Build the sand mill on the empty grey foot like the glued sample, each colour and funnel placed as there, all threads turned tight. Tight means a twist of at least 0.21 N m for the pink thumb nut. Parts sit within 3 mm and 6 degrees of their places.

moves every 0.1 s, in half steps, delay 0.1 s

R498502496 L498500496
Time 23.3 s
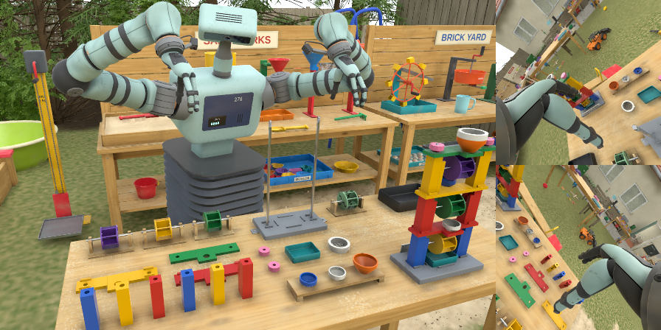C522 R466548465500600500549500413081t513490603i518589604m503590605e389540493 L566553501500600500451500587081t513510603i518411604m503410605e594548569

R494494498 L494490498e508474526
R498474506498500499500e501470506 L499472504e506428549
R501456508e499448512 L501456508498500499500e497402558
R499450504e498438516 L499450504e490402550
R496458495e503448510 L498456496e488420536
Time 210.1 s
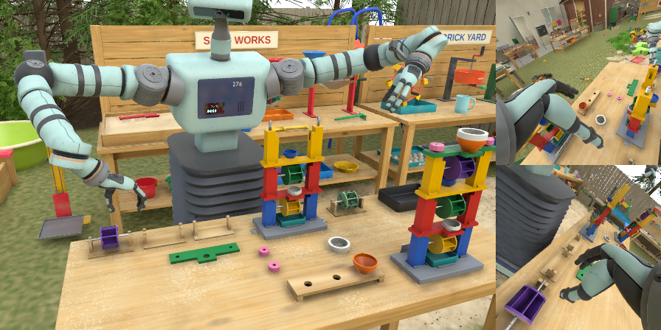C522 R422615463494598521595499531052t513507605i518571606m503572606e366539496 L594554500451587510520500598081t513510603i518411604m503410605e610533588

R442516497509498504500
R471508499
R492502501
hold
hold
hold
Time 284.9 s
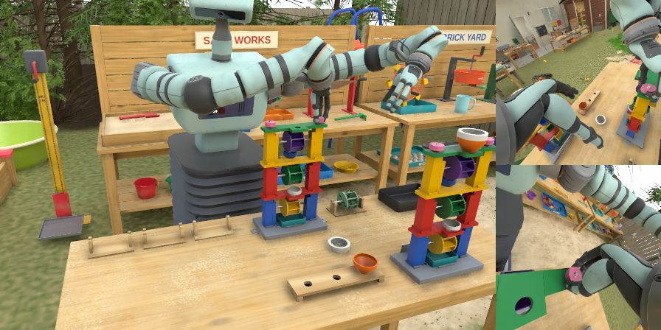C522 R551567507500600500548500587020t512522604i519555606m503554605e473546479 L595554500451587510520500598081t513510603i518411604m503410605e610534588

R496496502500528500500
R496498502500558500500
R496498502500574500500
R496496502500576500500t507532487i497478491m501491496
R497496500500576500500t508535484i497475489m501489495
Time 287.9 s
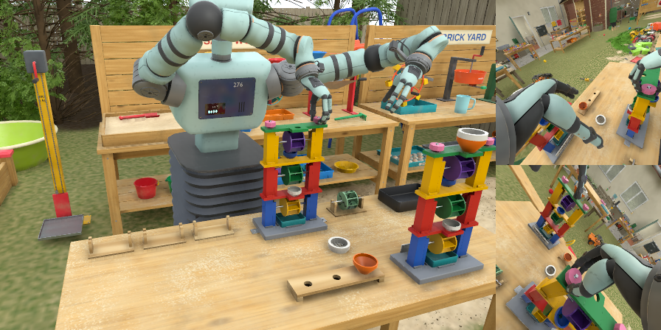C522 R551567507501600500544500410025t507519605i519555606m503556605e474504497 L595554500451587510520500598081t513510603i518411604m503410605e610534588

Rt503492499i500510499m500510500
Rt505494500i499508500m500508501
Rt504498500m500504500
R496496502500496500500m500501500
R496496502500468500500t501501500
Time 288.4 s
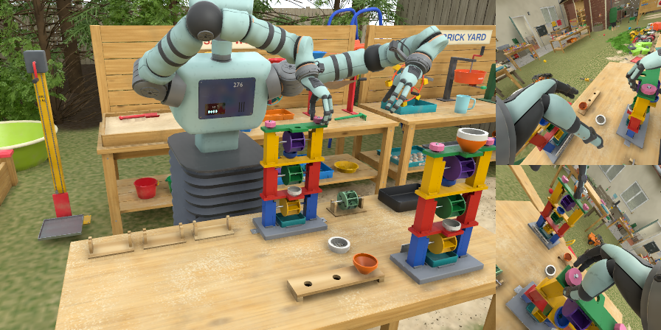C522 R551567506500600500544500410041t511512604i518565605m503565605e474504497 L595554500451587510520500598081t513510603i518411604m503410605e610534588

R498498503500434500500e469554427
R497498500500420500500t501501501
R496498499501418498500
R496498502501416498500
R496496502500416500500
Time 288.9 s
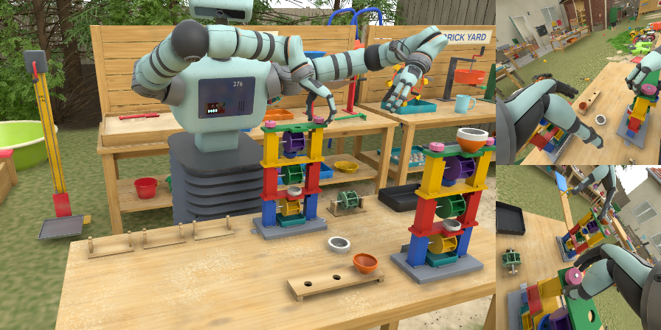C522 R551567507500600500585500448039t512513604i518565605m503565605e466517481 L595554500451587510520500598081t513510603i518411604m503410605e610533588

R496498502500416500500
R497498500500416500500
R497498500500416500500
R497498500500416500500
R496498502500414500500
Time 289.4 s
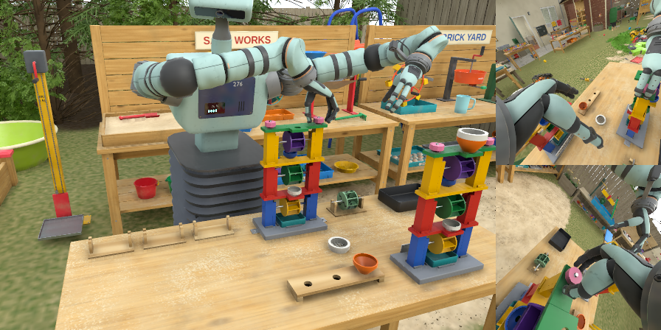C522 R551567507500600500597500525039t512514605i518565605m503565605e462536473 L595554500451587510520500598081t513510603i518411604m503410605e610533588

R496496502501418498500
R498496503501448498500
hold
hold
R496496499498500499500
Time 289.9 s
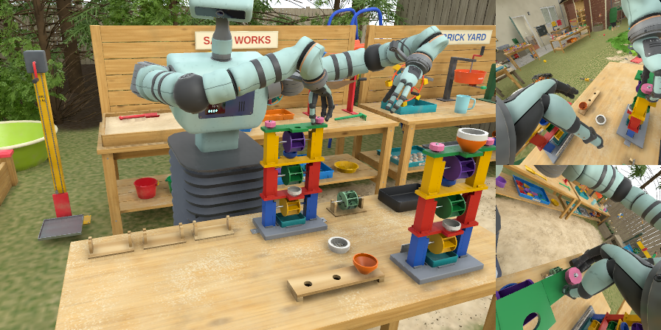C522 R551567507500600501569499573039t512514605i518565605m503565605e468544476 L595554500451587510520500598081t513510603i518411604m503410605e610533588

R497498500
Rt500503500i500498500m500498500
Rt500505500i500495500m500495500
Rt500505500
Rt500505500i500495500m500496500
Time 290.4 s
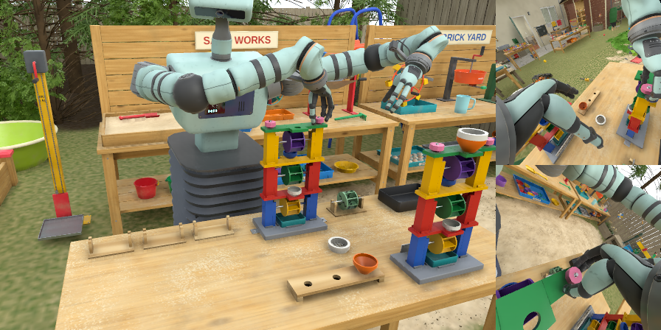C522 R551567507500600501569499573035t512516605i518563605m503563605e468544476 L595554500451587510520500598081t513510603i518411604m503410605e610533588

Rt500505500i500495500m500496500
Rt500505500i500495500m500496500
Rt500500499i500495500m500496500
Ri500501500m500496500
Ri500501500m500496501
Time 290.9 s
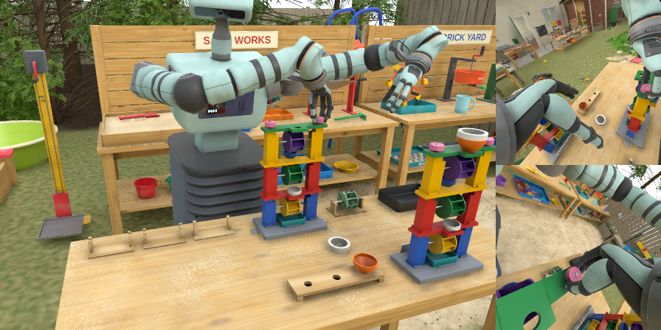C522 R551567507500600501569499573025t512520605i518557606m503556605e468544476 L595554500451587510520500598081t513510603i518411604m503410605e610533588

Rm500495500
Rt501511498i499491498m500498499
Rt502520495i499485496m501495497
Rt502522494i499485496m501494497
Rt503525491i499484494m500492496
R494498501497504500500t503528489i499481493m500491496
R497498500497528500500
R497498500499558502500t504529488i500479492
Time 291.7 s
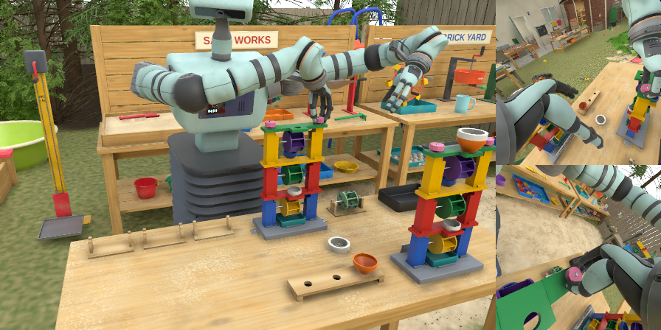C522 R551567507500600500570500572020t512522604i517556605m503554605e468544476 L595554500451587510520500598081t513510603i518411604m503410605e610533588

R497498500500572500500m501491496
R498498499500576500500t509532486i499478491m501488495e480462493
R498498499500576500500t512535483i497477490m500486494
R498496499500576500500t515536481i496478489m500485493
R497496498498576499500t518536481
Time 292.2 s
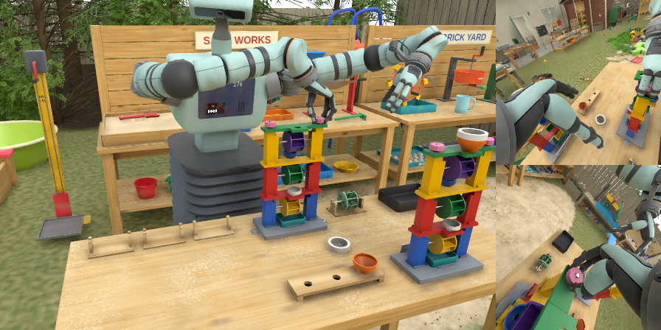C522 R551567507499600500599501517017t502524603i522551604m504555605e462534473 L595554500451587510520500598081t513510603i518411604m503410605e610534588

R498496496498572499500t520536481
R496496495498548499500
R496496495498520499500t522537480i499477489
hold
Rt523537479
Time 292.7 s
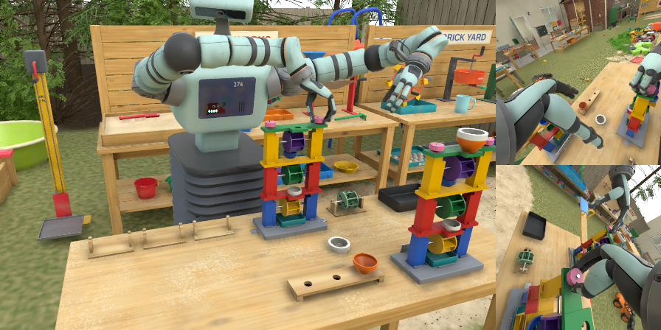C522 R552567507500600500595500469018t501524602i518553604m503555605e463521478 L595554500451587510520500598081t513510603i518411604m503410605e610534588

Rt518532486i498481492m500488495 L496498499t500498501i500502501m500502500
Rt508513497i498493497m500495498 L489512485499502494500t500495501i500505501m500505500
R497494498t499500500i499500500m500501500 L479532467498504489500t500496501m500505500
Rt499499500i498501500 L472548450496506485500t500494500i500505500m500505500
R497492498t500498500i499502500m500501500 L466560438495506479500t500495500i500504500m500505500
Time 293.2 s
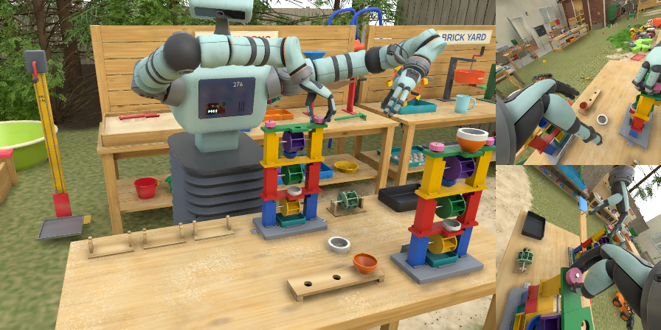C522 R551567507500600500595500469019t502523603i520554605m503556605e463521478 L593558496455589510522500598079t513506604i518416605m503415605e611536585

Rt501498500i499502500m500502500 L461564434494506478500t500491501i500505501m500503500
R496490499t502495500i499504500m500505500 L460564436492508477500t500499500i500501500
R496484502500492500500t506491501i499510500m500509500 L461564434492508477500m500501500
R496478502500480500500t508493501m500506500 L463564436492506477500
R491462498501472498500t508497501i499505500 L465566437492506477500m500501500
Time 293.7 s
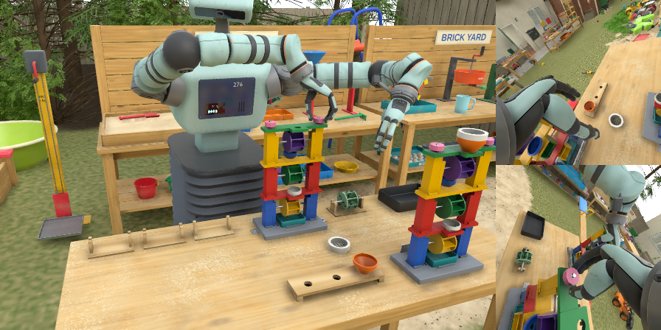C522 R551565506500600500595500470032t503517603i519560605m503562605e463520478 L584577478474596508529500596068t513500605i518420606m504419605e611546568

R482448491502470497500i499500500 L464566434493506480500
R456446472505490494500t503500500 L467566434493506482500
R430450453508514489500t502500500i500499500 L471568434493506482500
R414458444509526487500 L474570434493504485500
R408466442509528487500 L476572435495502486500
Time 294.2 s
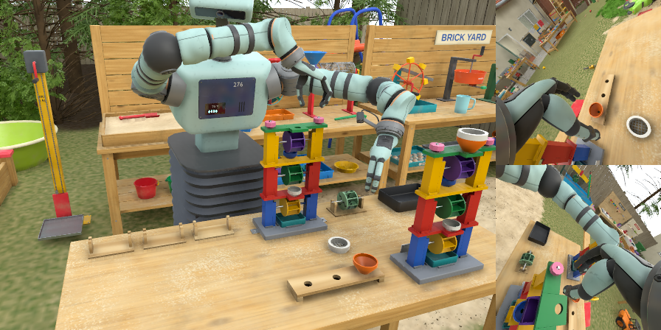C522 R543554500505600503598495482038t512514604i517565605m503565605e450520472 L576596459491600504535499594069t513502604i518420605m504420605e605557550

R408470442508528486500 L483572435495502489500
R408474442507526488500 L488570439496502492500
R407478444505524489500 L493556452496500495500
R407480444505524489500 L496538468
R407482444504522488500 L500520483
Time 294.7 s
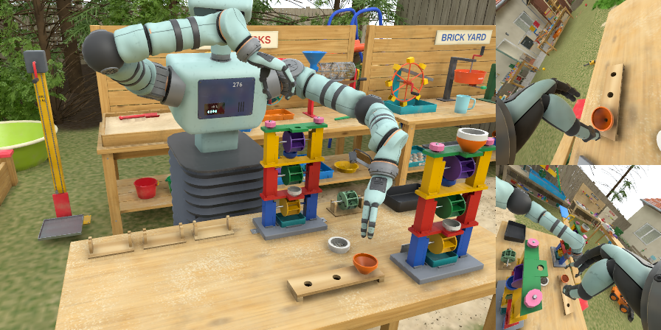C522 R519546484520598507589485458038t512514604i518565605m503565605e419520469 L572615442499600501537499593069t513502604i518420605m504420605e593568535

R406484446503520490500
R407484444503520490500 L499496502498500499500
R410484446503522490500
R428486457502518491500
R448490469499512494500 L500498503
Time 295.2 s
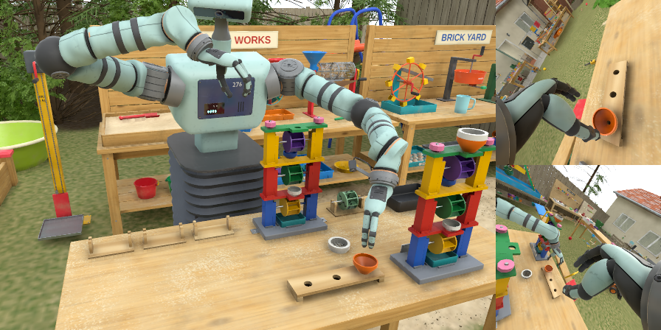C522 R494542468533594505577476440038t512514604i518565605m503565605e389524478 L572618440500600500537500593069t513502604i518420605m504420605e591569533

R473494483500506497500
hold
hold
hold
hold
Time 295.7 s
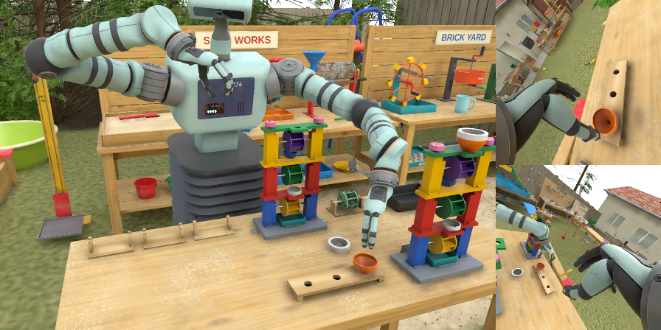C522 R487541463536593503573474436038t512514604i518565605m503565605e382525483 L572618440500600500537500593069t513502604i518420605m504420605e591569533

hold
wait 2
R502496504 L500496503
L502496504
hold
R500498503
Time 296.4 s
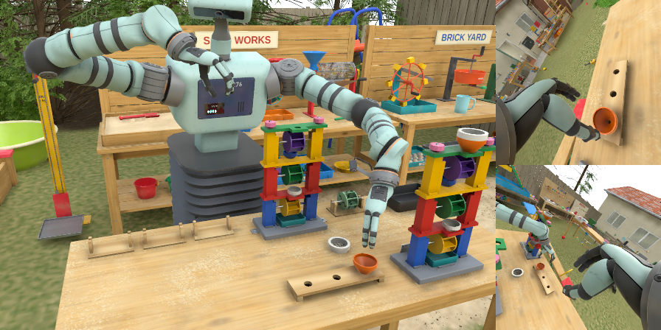C522 R487541464536593503573474436038t512514604i518565605m503565605e382525483 L573618440500600500537500593069t513502604i518420605m504420605e591569533

L499498502
L499500502
L500516503
L500538503
L500558503e483524493
L499566502
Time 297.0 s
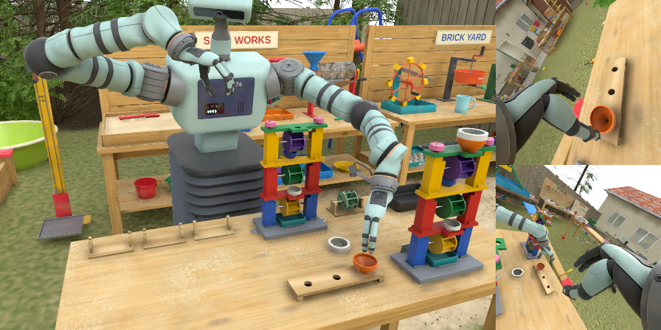C522 R487541464536593503573474436038t512514604i518565605m503565605e382525483 L573624440500600500537500593069t513502604i518420605m504420605e589573533

L500556503
L500540503
L499518502
L499504504
L500498503
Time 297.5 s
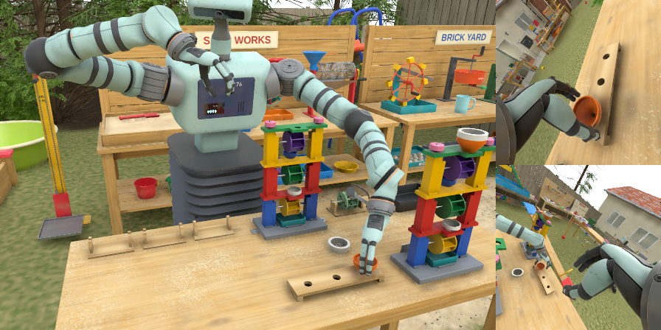C522 R487541464536593503573474436038t512514604i518565605m503565605e382525483 L573636439500600500537500593069t513502604i518420605m504420605e586578532

hold
hold
hold
Lt500495500i500505500m500505500
hold
Lt500495500i500505500m500505500
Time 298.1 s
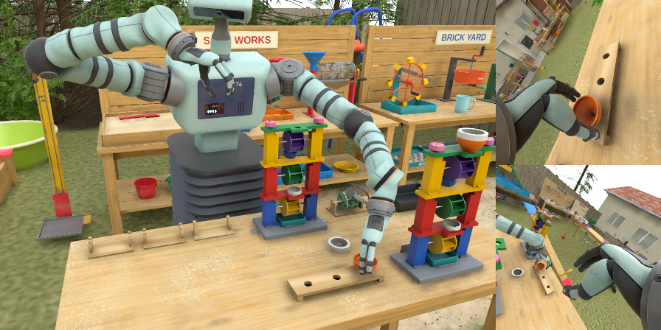C522 R487541464536593503573474436038t512514604i518565605m503565605e382525483 L573636439500600500537500593062t513498604i518423605m504423605e586578532

Lt499495500i500505500m500505500
Lt499495500i500505500m500505500
Lt500495500i500505500m500505500
Lt500501500i500505500m500505500
Lt500501500i500499500m500505500
Lt500497500i500501500m499500500
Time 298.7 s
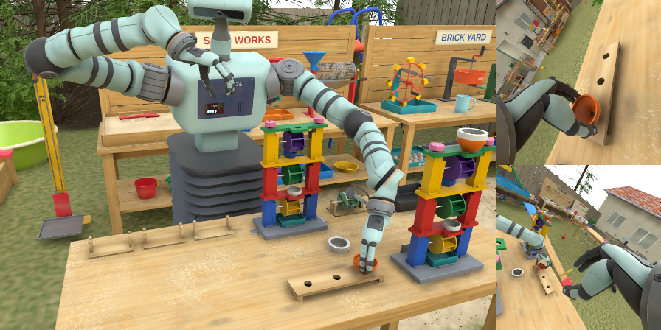C522 R487541464536593503573474436038t512514604i518565605m503565605e382525483 L573636439500600500537500593053t513496604i518429605m504431605e586578532

Lt501490500i500503500m500499500
Lt501484499i500508499m500502499
Lt501485499i500509499m500504499
L499484504t500485499i500511499m500506499
L499456504
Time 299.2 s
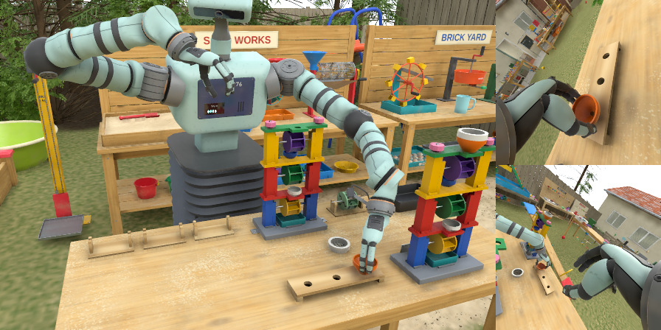C522 R487541464536593503573474436038t512514604i518565605m503565605e382525483 L573636440500600500537500593050t513493604i518429605m503430605e586578532

L493430510
L483414523500504500500t501485499
L474406535500508500500
L467410545500508500500
L462412552500510503500
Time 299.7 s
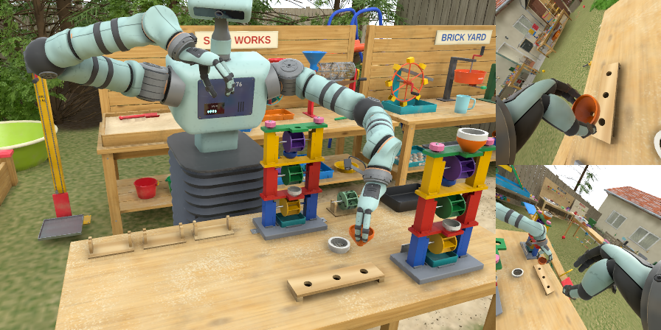C522 R487541464536593503573474436038t512514604i518565605m503565605e382525483 L569616445501600500540500592050t512493604i518429605m503431605e594569537

L461414553500510503500
L461414553502510501500
L461414553502510501500
L461414553502512501500e515448516
L459414552502512501500
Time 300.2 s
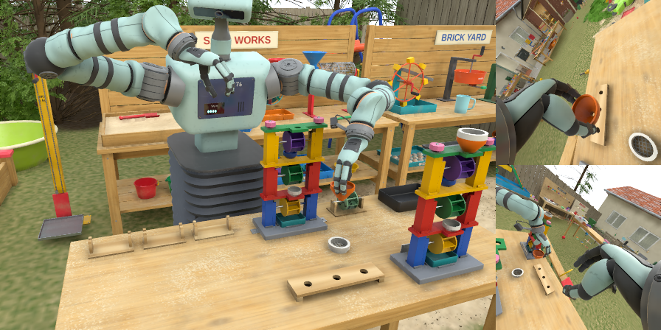C522 R487541464536593503573474436038t512514604i518565605m503565605e382525483 L559593459500600499548500588050t512493605i518430605m503431605e602557544

L459414552503510502500
L461414553503510502500
L461414553502510501500
L460414555502510501500
L459416556502512501500
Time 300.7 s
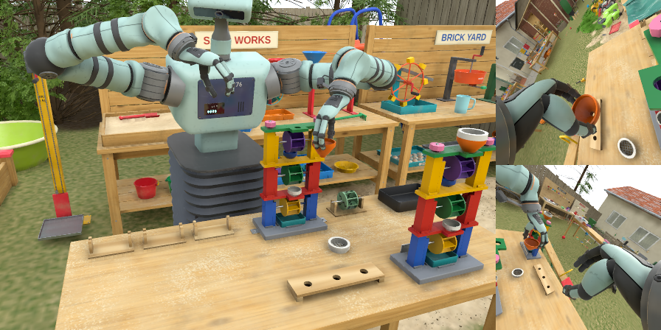C522 R487541464536593503573474436038t512514604i518565605m503565605e383525483 L547568475500600500557500582050t512493605i518430605m503431605e604540550

L458420561502512501500
L459432569502512501500
L462452579502512501500
L469480572500510503500
L483512547
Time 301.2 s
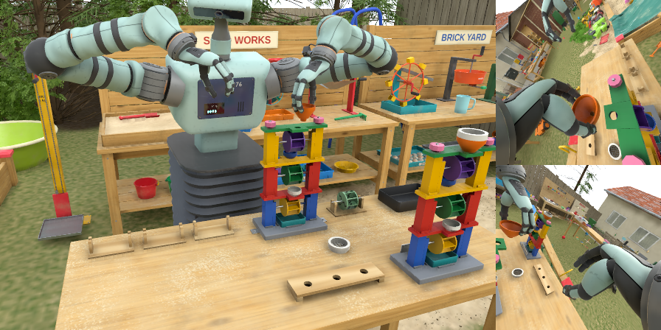C522 R487541464536593503573474436038t512514604i518565605m503565605e383525483 L537554491500600500564500577050t512493605i518430605m503431605e605531555

L493524522502504501500
L497514508
hold
L499498502
hold
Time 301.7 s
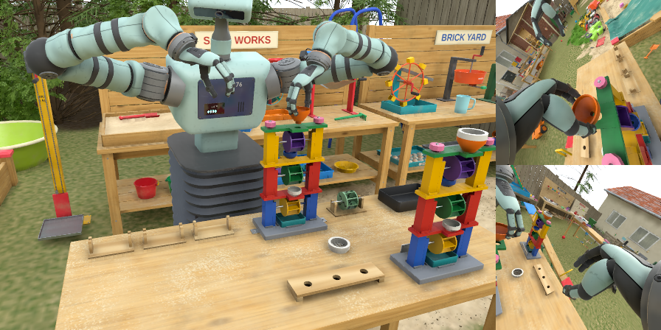C522 R487541464536593503573474436038t512514604i518565605m503565605e383525482 L536558495499600501566500575050t512493605i518430605m503431605e606532558

hold
hold
hold
L498504503500500497500
L498510506
L498508506498500499500t502485499i498510500m501505500
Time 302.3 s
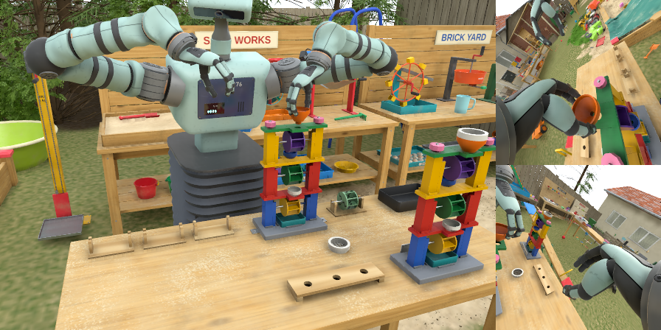C522 R487541464536593503573474436038t512514604i518565605m503565605e383525482 L536559496500600501566499575050t512493605i518430605m503431605e606533558

L499504504498500499500
L500502500
L500504497
L500508500
L500510503
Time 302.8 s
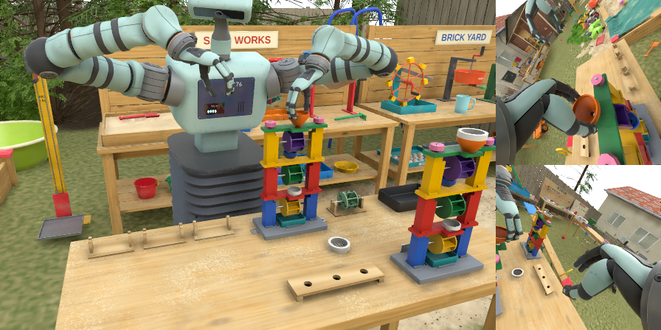C522 R487541464536593503573474436038t512514604i518565605m503565605e383525483 L536561496501600500566499575050t513493605i517429606m504431606e606533558

L499506504
hold
hold
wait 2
Lt500492500i500505500m500502500
L499496502t500499500i500500501m500501500
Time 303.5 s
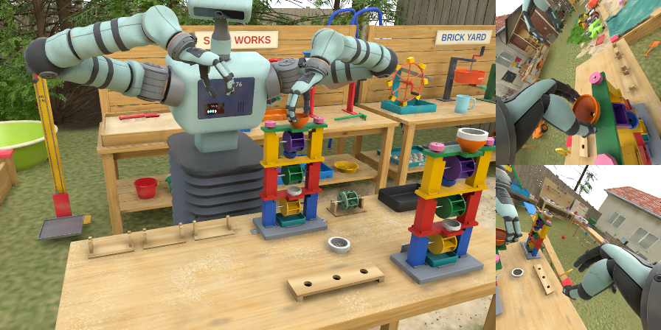C522 R487541464536593503573474436038t512514604i518565605m503565605e383525483 L536563496501600500566499575050t513493605i517429606m504431606e607534558

Lt500501500i500499500m500499500
L500496503t500502500i500499500m500498500
L500494503t500502500i500498500m500497500
Lt500502500i500497500m500497500
L499494502t500507500i500492500m500490500
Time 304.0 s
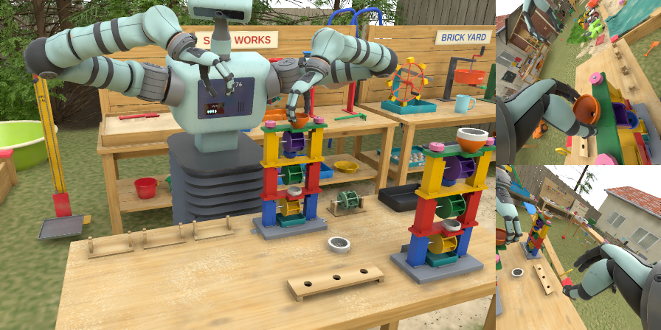C522 R487541464536593503573474436038t512514604i518565605m503565605e383525482 L536562496501600500566499575055t513495605i517427606m503429606e607534558

L499488502
L502472501
L507456498m500498499
L534460480i501499499
L563476462
